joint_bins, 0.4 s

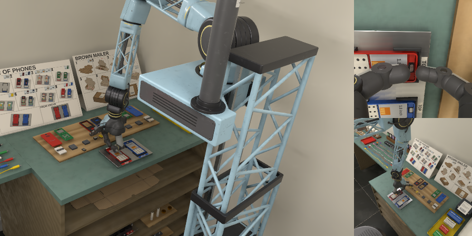R joints 13 80 12 106 50 -15 -58, 584 -11 23, 7 -1 -100, 100 -4 7, 7, tips 0 -16 158, 30 123 159, 0 14 160, -30 122 159. Torso joints 846. Camera -554 894 1022, 57 -67 -49, -70 -70 13

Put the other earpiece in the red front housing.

128 126 128 130 128 128 128 12 128 128 128 128 128 127 128 128 128 128 129 126 128
